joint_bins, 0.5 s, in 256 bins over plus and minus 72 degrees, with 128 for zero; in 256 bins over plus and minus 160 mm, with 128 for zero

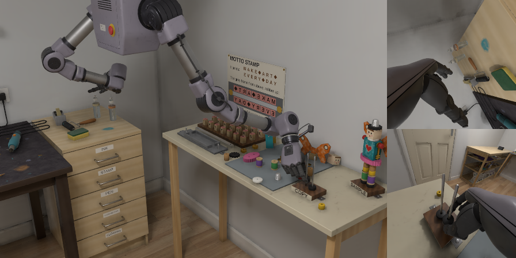R joints 15 19 49 -19 -79 154, 395 -590 853, 28 -31 -91, -83 -55 -7, 13, tips 15 28 124, 22 65 125, 5 45 63, -12 43 56, -28 40 51. L joints -55 15 122 -48 -92 32, 23 484 1012, -69 59 -42, -71 -66 24, 96, tips 15 12 123, 26 -105 124, 5 -106 125, -16 -106 122, -40 -102 103. Torso joints 788. Base. Camera -752 -1592 1643, 51 78 -37, 83 -56 -3

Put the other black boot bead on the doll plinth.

132 127 116 125 135 131 0 128 128 128 128 128 128 128 128 128 128 128 128 128 128 128 128 128 128 128 128 128 255 128 128 128 128 128 128 128 128 128 128 128 128 128 128 128 128 128 128 128
